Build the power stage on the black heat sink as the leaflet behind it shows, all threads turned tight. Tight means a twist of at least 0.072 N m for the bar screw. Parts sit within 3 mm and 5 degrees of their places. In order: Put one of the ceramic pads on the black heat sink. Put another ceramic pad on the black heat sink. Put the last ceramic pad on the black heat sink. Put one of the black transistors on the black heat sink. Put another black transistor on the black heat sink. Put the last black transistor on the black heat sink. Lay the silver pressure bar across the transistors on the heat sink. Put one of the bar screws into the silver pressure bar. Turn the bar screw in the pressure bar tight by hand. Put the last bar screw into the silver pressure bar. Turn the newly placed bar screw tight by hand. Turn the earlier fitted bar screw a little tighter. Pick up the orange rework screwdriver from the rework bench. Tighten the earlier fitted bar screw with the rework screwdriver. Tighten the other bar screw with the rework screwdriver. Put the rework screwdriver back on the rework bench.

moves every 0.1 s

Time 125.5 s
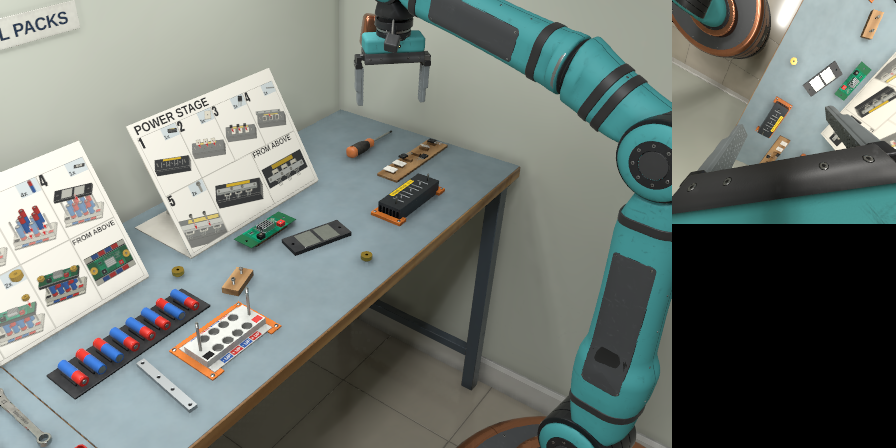C533 R526633557500600500401500488110

R501499499
R501494499
R501488500500500500460
R502487506500500500460
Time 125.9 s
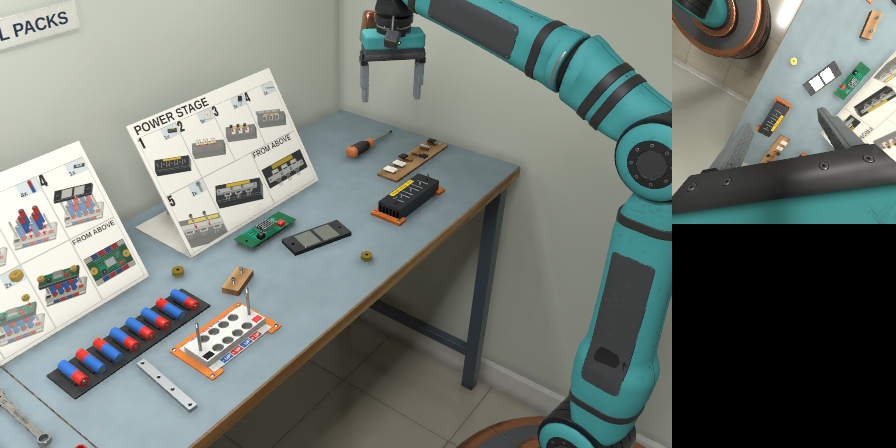C533 R526631557500600500401500488079

R503492515500499500460
R504507527502497502462
R505523538505494504500
R506539545509490507500
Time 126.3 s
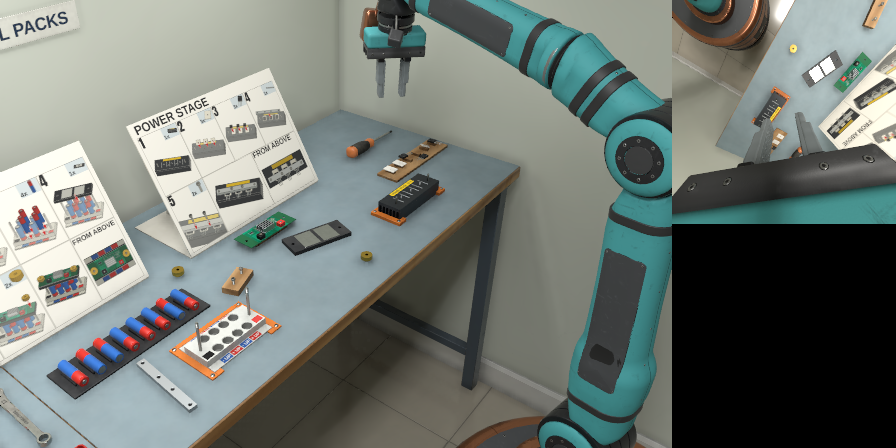C533 R527635567497600503402498483032

R506547548513487508500
R506552548515484508500
R506553547516483506500
R506551545514483503500
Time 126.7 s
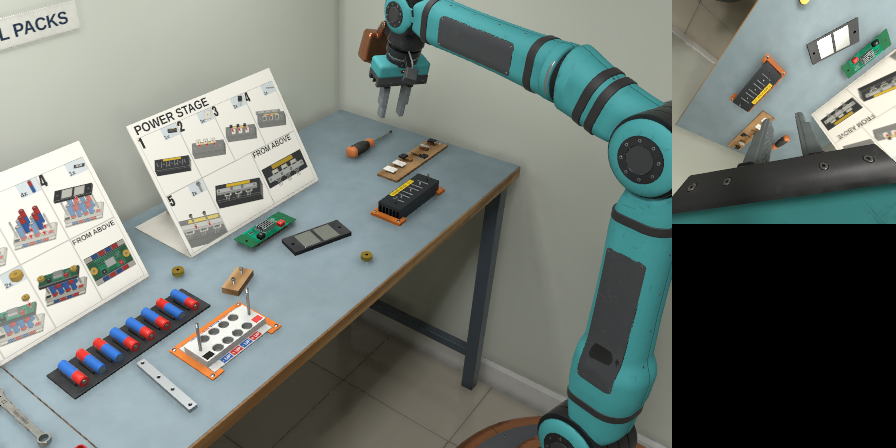C533 R528654585486597518407494463032

R505547542512484501500
R505538535508486499500
R504528527505489499500
R504524524503490498500
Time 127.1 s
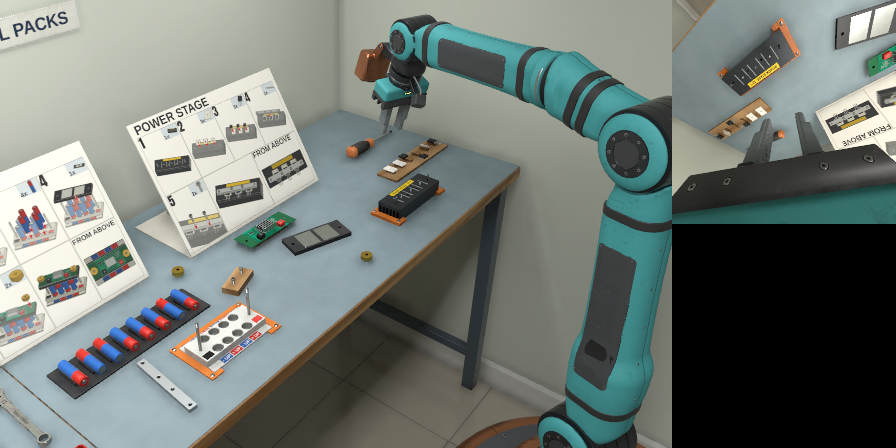C533 R529668598483596524415498448032

R503526525502490498500
R504532534501487497500
R505538544499485497500
R506540552499484499500
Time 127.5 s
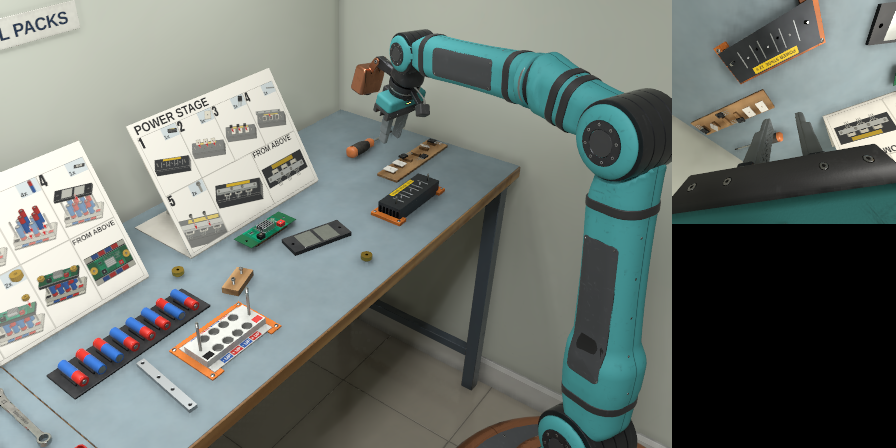C533 R530680611483596521425501434032

R506540556499484501500
R506541550500486502500
R505543541501489502500
R504539526502493502500
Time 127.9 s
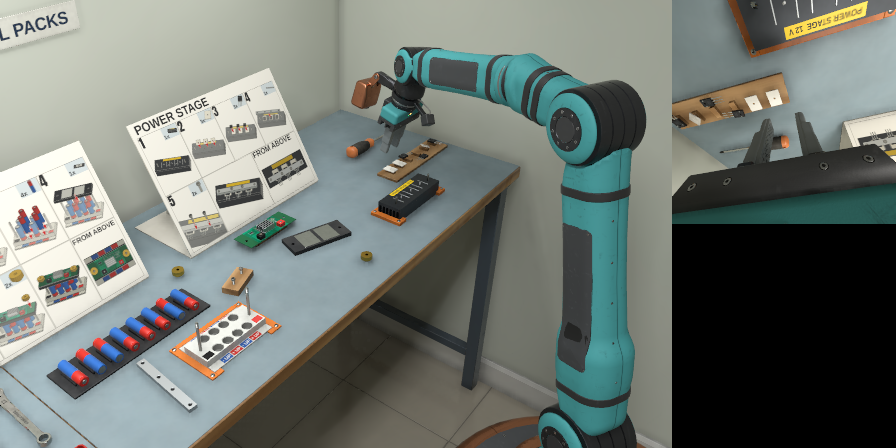C533 R532696629478596517437499423032

R502532514
R502520505
hold
hold
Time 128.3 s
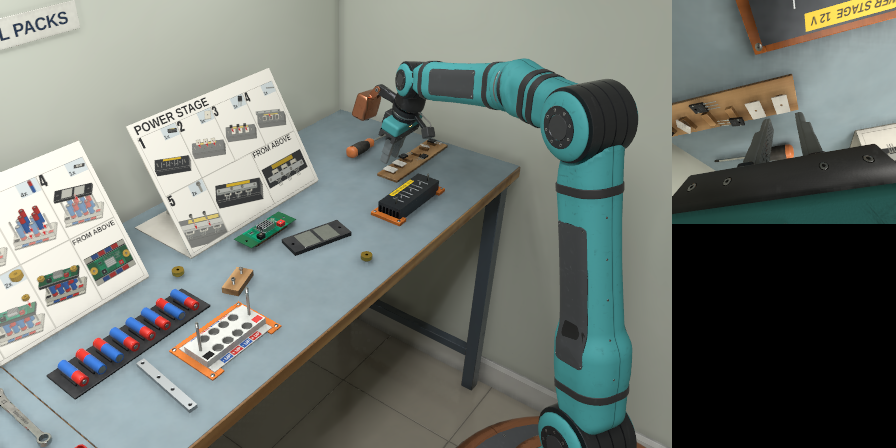C533 R532703631477596518438500422032

hold
hold
hold
R501498499
R501497498
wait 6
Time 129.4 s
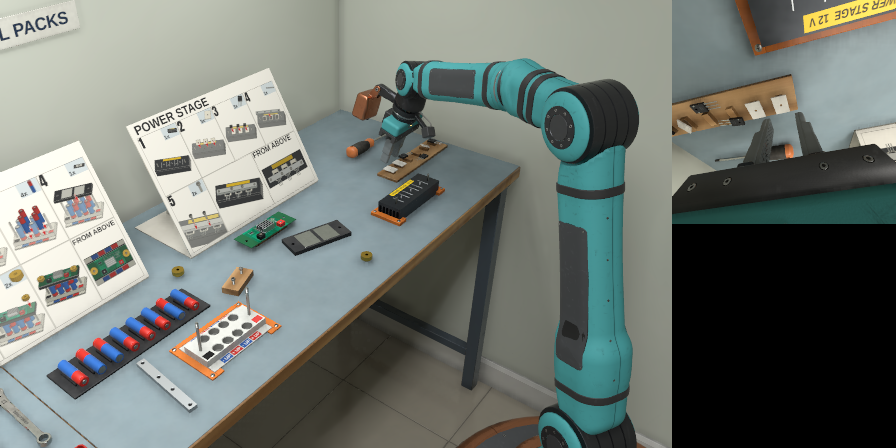C533 R532703631477596518438500422032

R501504500
R501510500
R501514501500499499500
R501514500
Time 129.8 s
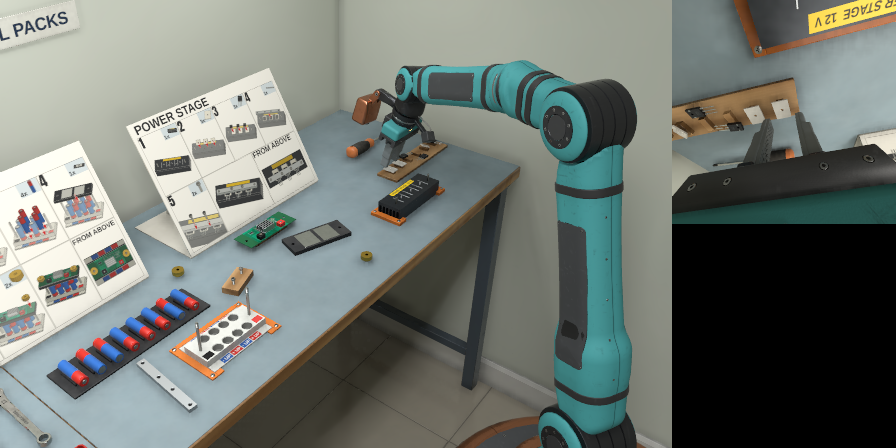C533 R532706631477596518438500421032

R501511500
R501508499
hold
hold
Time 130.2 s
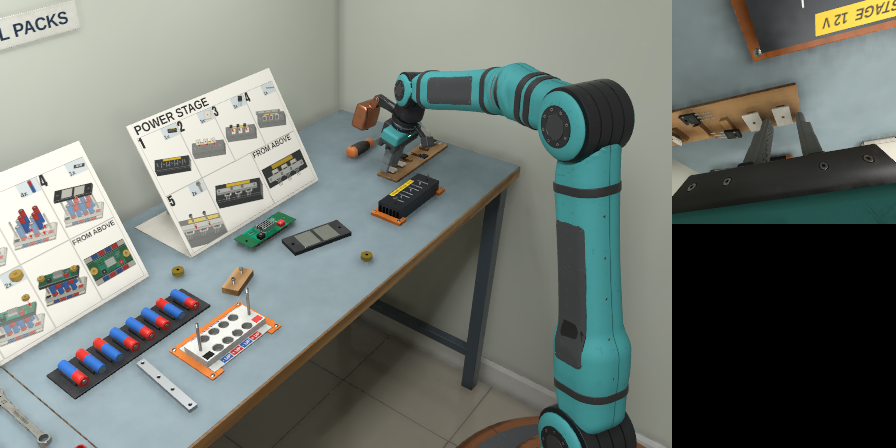C533 R532710631478596518439500421032

hold
R501498500500500500483
hold
hold
R500499499
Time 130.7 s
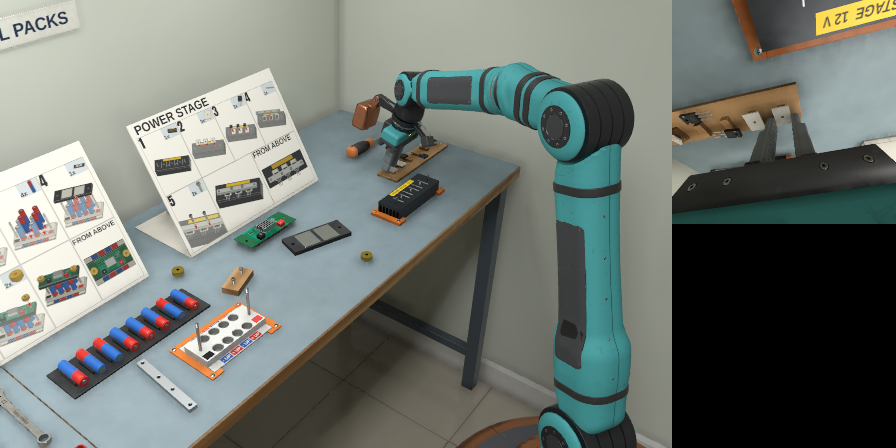C533 R532709631478596518439500421020

hold
hold
hold
hold
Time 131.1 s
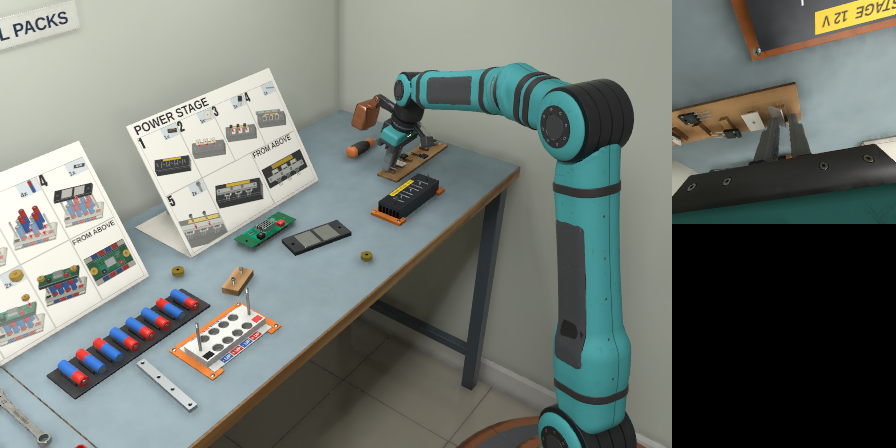C533 R532710631478596518439500421015

hold
R501499499500500501515
hold
hold
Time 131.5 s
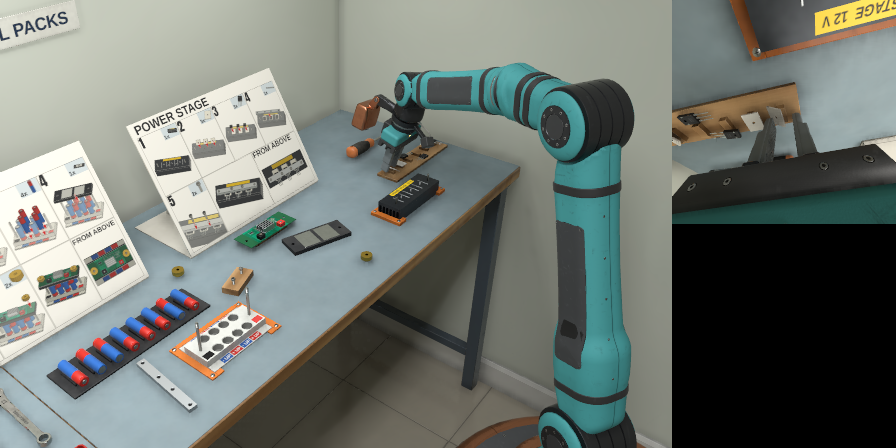C533 R532710631477596518439500421030

hold
hold
hold
hold
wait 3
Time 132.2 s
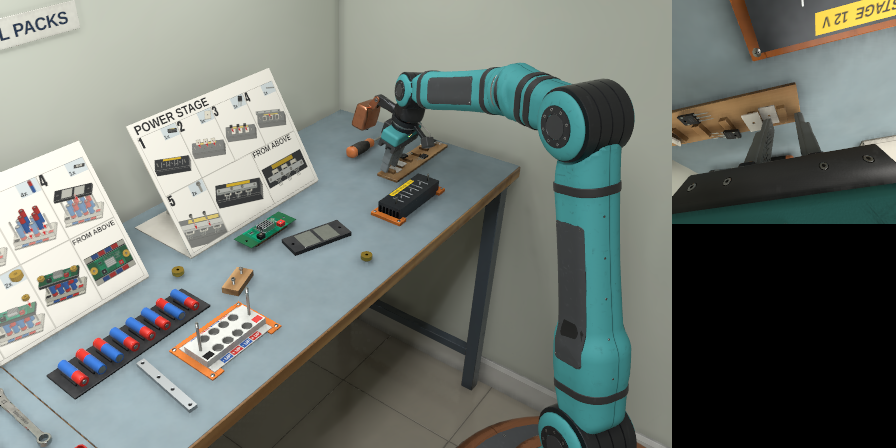C533 R532710631477596518439500421030

R501492499
R502486500
R506481504
R510481509
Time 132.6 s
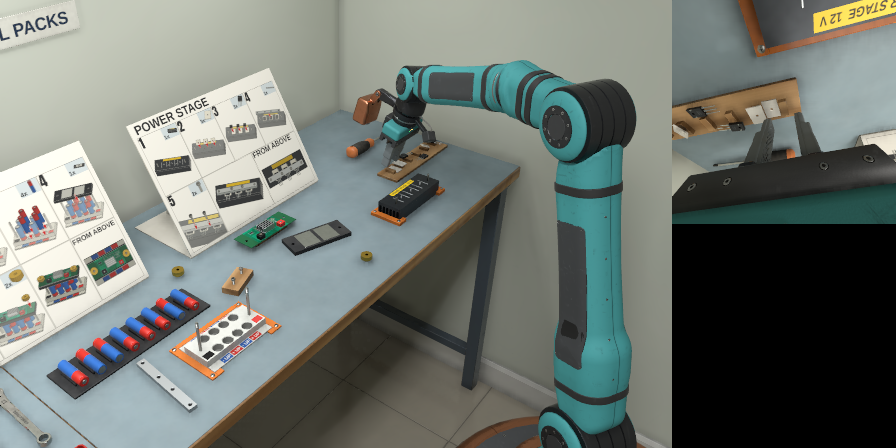C533 R533705632477596518439500421030

R511483512
R511486512500500500497
R511493512
R512500512
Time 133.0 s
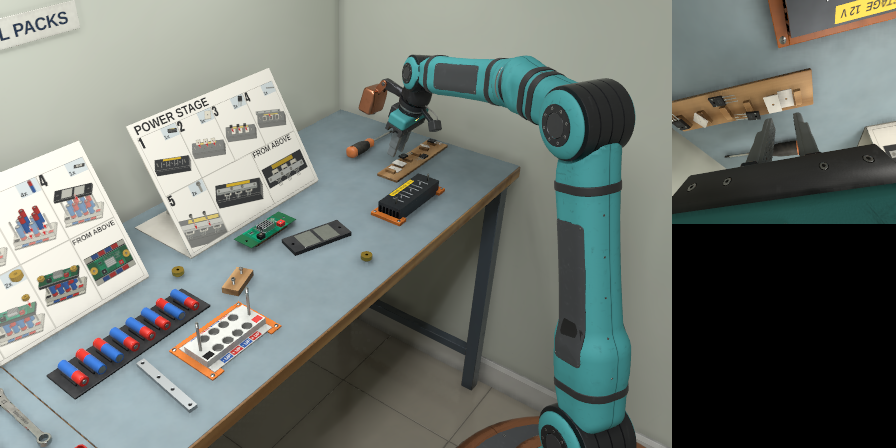C533 R537701637477596518439500421027

R509509509
R505513504
R502510501
hold
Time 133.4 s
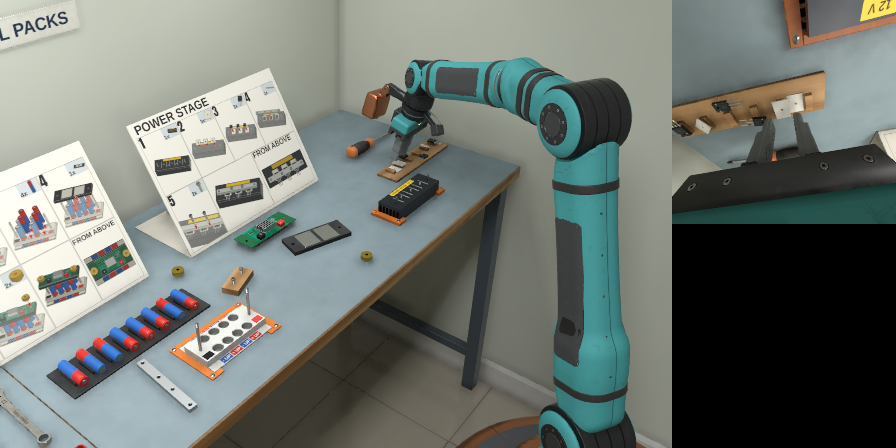C533 R539706639477596518439500421027

hold
R501499499
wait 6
R501504500
R500509500
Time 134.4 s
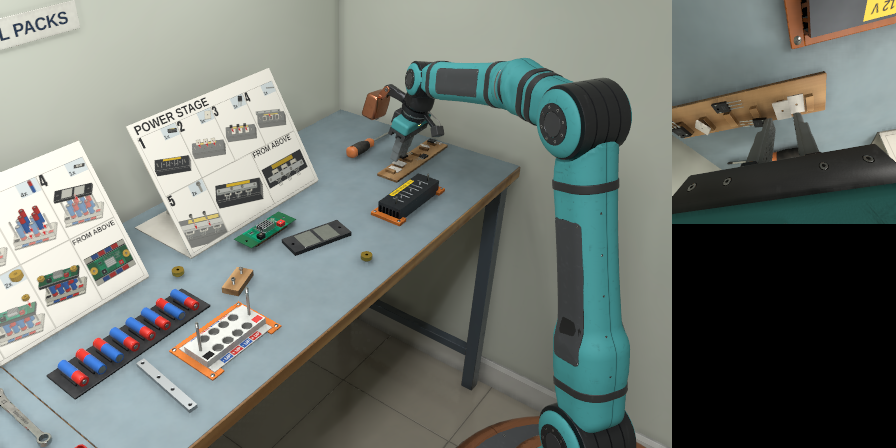C533 R539707639477596518439500421027

R500511500500501500500
R500508499
hold
hold
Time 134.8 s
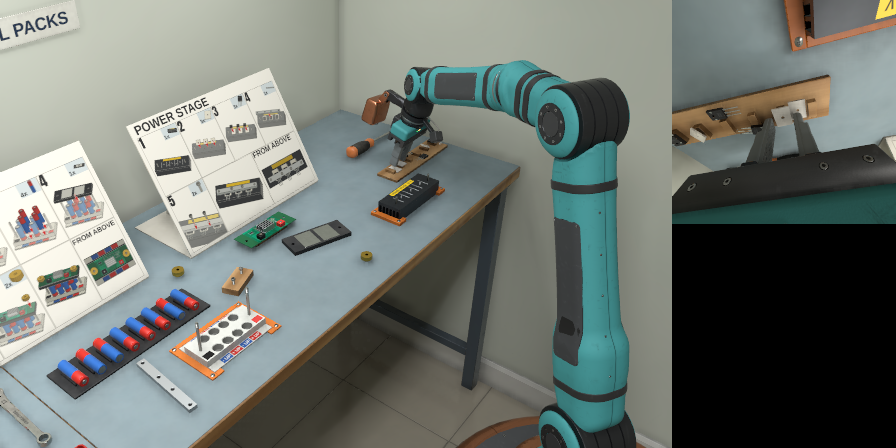C533 R539710639477596518438500422027

R501499499
R501499499500500500491
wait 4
R501499499500500500496
hold
hold
hold
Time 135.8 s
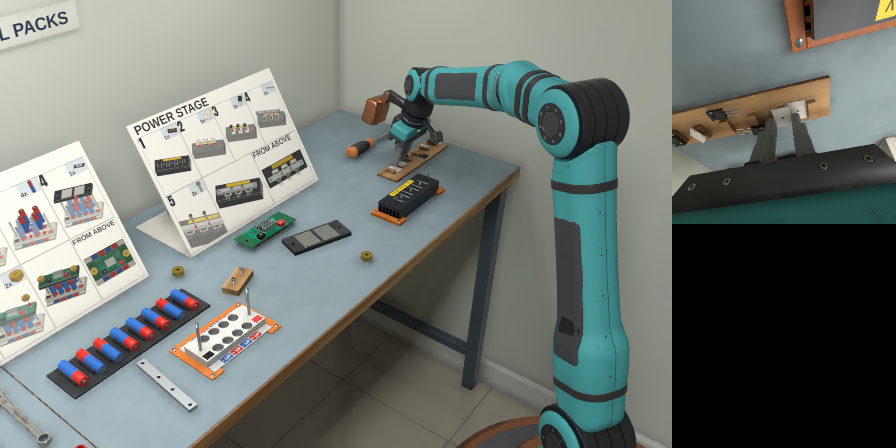C533 R539710639477596518438500422022

R501491499
R501482498
R500466493
R500455485
